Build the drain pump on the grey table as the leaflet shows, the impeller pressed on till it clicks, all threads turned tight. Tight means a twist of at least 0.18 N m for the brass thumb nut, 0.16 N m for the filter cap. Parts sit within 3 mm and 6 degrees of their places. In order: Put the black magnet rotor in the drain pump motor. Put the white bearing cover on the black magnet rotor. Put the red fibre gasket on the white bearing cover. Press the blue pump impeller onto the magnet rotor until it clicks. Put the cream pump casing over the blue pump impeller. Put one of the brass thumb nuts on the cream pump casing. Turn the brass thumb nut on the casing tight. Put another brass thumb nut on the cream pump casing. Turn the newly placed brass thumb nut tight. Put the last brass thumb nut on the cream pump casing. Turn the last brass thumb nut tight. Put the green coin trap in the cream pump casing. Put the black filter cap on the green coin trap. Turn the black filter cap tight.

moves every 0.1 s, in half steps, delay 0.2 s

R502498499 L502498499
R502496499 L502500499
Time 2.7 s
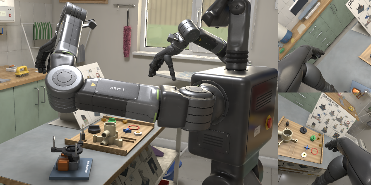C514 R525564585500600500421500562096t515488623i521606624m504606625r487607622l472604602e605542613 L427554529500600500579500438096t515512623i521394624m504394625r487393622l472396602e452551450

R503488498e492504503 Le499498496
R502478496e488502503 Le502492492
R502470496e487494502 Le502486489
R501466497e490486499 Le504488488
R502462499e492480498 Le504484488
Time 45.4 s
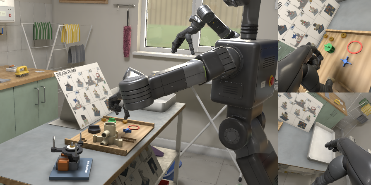C514 R558546669500600500421500562096t515488623i521606624m504606625r487607622l472604602e633533698 L485614597500600500555500417038t515489615i515416615m506456574r490460566l479460559e496565500

L542508573
L535510562
L526520544
L516530529
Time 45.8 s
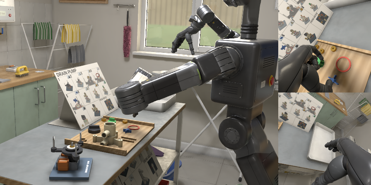C514 R558546670500600500421500562096t515488623i521606624m504606625r487607622l472604602e633533698 L494617614500600499555500417038t515489615i515416615m506456574r490460566l479460559e494573517

L508532511
L504524503
L501512496
hold
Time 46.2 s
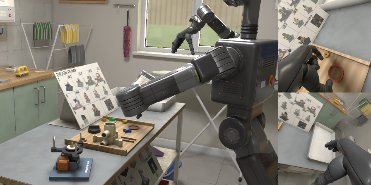C514 R558546670500600500421500562096t515488623i521606624m504606625r487607622l472604602e633533698 L497622620500600499555499417038t515489615i515416615m506456574r490460566l479460559e495577521

hold
L502498498
hold
hold
hold
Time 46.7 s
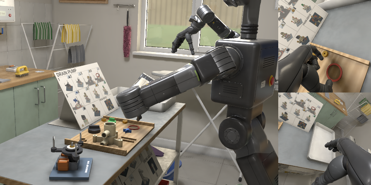C514 R558546670500600500421500562096t515488623i521606624m504606625r487607622l472604602e633533698 L497624619500600500555500417038t515489615i515416615m506456574r490460566l479460559e495577521

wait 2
L503510496
L503522496
L503532496e504508499
L502532498e504508501
L502530498e506510501
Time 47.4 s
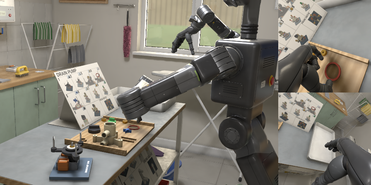C514 R558546670500600500421500562096t515488623i521606624m504606625r487607622l472604602e633533698 L497627619500600500555500417038t515489615i515416615m506456574r490460566l479460559e496578520

L502526498e506510501
L502520498
L502514498
L500510498
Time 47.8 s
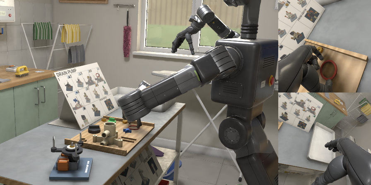C514 R558546670500600500421500562096t515488623i521606624m504606625r487607622l472604602e633533698 L497633619500600499555500417038t515489615i515416615m506456574r490460566l479460559e497580520

L500508498
L502506500
L502508498t500498496i500503496
Lt501495493i500505492
